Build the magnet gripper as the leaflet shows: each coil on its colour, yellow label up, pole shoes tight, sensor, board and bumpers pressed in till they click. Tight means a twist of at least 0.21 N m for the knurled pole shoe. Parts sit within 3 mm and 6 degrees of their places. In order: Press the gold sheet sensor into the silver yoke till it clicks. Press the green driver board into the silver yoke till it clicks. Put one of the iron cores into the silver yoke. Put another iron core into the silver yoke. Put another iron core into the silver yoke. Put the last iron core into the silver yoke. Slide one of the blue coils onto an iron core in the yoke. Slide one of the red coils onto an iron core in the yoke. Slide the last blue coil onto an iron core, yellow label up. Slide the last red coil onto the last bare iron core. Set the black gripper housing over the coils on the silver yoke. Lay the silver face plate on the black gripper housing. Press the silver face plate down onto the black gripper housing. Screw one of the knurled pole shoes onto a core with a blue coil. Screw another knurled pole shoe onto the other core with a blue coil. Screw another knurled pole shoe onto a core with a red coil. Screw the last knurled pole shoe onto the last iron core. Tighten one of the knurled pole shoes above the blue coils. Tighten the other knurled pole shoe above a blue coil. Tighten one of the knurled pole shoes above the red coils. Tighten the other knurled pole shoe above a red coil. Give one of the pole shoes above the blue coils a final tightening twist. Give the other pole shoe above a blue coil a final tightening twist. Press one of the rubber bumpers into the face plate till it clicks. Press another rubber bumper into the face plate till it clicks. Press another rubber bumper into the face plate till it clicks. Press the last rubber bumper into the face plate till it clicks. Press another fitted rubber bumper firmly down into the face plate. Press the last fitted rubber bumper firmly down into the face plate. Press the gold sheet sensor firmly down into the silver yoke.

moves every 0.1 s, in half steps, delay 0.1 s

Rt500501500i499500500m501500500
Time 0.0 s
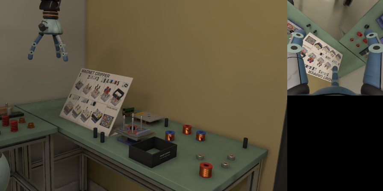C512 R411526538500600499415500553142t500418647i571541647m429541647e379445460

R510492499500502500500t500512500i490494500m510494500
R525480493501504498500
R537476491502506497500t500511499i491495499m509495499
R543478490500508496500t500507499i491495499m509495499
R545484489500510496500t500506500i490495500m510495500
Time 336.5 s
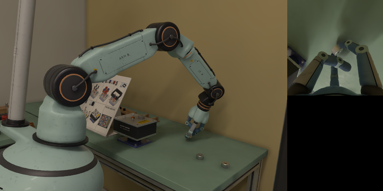C512 R561609558464588532563548439031t500528602i520507646m480508646e523502504

R503502495525500528500
R503502495525502525500
R502502497514502515500
R501502498506500506500
hold
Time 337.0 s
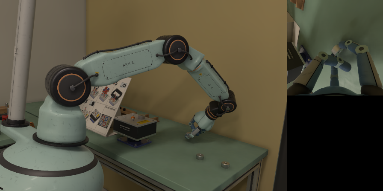C512 R562609558451574546553567448031t500528602i520507646m480508646e529511500

hold
hold
R500502500
R500506500
R500508500502500501500
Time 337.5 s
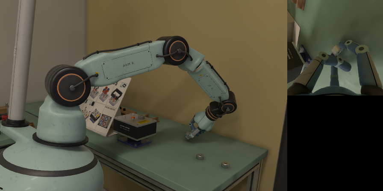C512 R561610558450574546553568449031t500528602i520507646m480508646e529512499

R500510500
R500510500
R500510500
R500500500
hold
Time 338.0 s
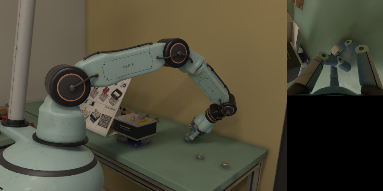C512 R561611557450573546553568449030t500528602i520506645m480506646e530513499

hold
hold
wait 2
Ri498501499m502501499
Ri506504499m494504499
hold
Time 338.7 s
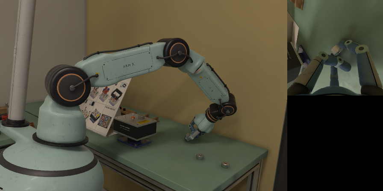C512 R561611558450573546553568449032t500528602i520507646m479507646e530513499

Ri506503498m494503498
Ri507505500m494505500
Ri503504501m498504501
Ri500504502m500504502
Ri498502502
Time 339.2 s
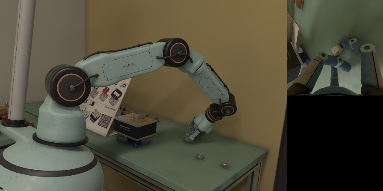C512 R561611558450573546553568449044t500528602i528513645m472513645e530513499

Ri498501501
hold
hold
R495492504493498492500m501500500
R491484508487498483500
R488488509481498478500
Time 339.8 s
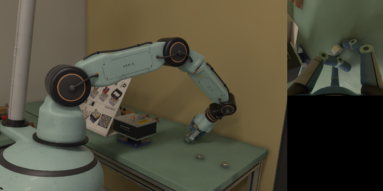C512 R561611558451575545554566448043t500528602i526515646m473515646e529511500

R492496507477498476500
R494500506475500475500
R495500504475500475500
R495500504475500475500
R495502504475500475500
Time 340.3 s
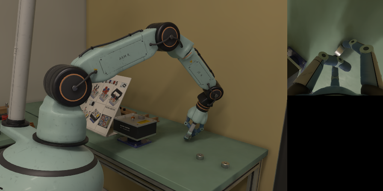C512 R560610559470591527567541438043t500528602i526515646m474515646e520499506

R494502506475500472500
R494502506475500472500
R495502504475500475500
R495504504475500475500
R495504504476500473500
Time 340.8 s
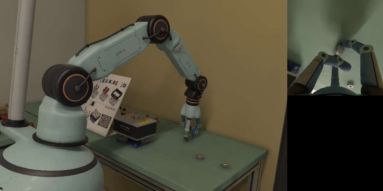C512 R559611559493600505573508432042t500528602i526515646m474515646e511494512

R495504504476500473500
R495504504474500474500
R495506504474500474500
R495506504476502473500
R496506502476502473500
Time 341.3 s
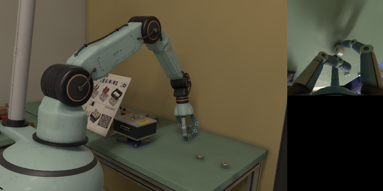C512 R559612560520596480571472435043t500528602i526515646m474515646e503496522

R496506502475500475500
R496508502474500474500
R498508503475500472500
R499510502476500473500
R497512501475500475500
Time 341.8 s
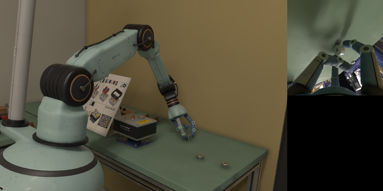C512 R559613560543581460559441445043t500528602i526515646m474515646e498505531

R497510501477500476500
R497506501487500483500
hold
R501500498498500499500
hold
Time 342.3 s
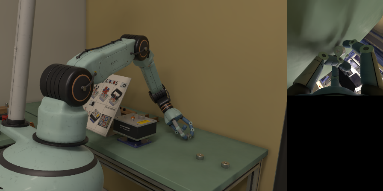C512 R559614560554568450550427453042t500528602i526515646m474515646e495512535

Ri493497501m507497501
Ri492496499m508496499
Ri491495499m509495499
Ri490494497m510494497
Ri490494497m510494497
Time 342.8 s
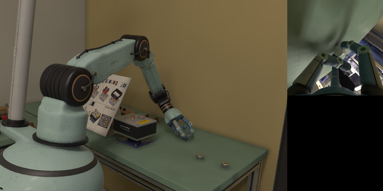C512 R559614559554568450550427454034t500528602i521512647m479512647e495512535

Ri490495497m510495497
Ri490497497
Rm509497497
hold
hold
